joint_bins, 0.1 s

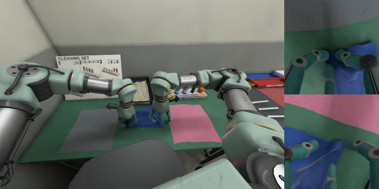R joints 87 47 -89 129 -126 117 71, 357 -212 41, -12 -7 -99, -87 48 7, 52, tips 0 -34 146, 29 17 147, -29 17 147. L joints 101 4 -110 101 -105 90 71, 400 -22 16, -7 12 -99, 99 9 -6, 18, tips 0 17 146, 12 -7 147, -15 -14 146. Torso joints 267. Base. Head -17 43. Camera 104 -25 507, 70 -22 -68, -30 -96 0

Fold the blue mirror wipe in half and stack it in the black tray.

128 128 128 129 128 128 128 94 128 128 128 128 128 128 128 128 128 128 128 128 128 128 128 128 16 128 126 128 127 129 128 129 128 128 128 128 128 128 128 128
